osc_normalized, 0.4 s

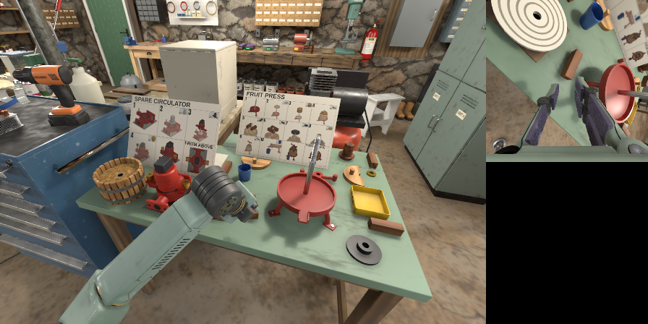R 624 183 105, 60 0 -80, 69 -51 51, 28. Base. Camera 237 34 563, 75 31 -58, 38 -92 0

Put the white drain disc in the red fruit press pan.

[-0.112, 0.301, -0.089, -0.184, -0.128, 0.382, 0.53, 0.000, 0.000, 0.000]
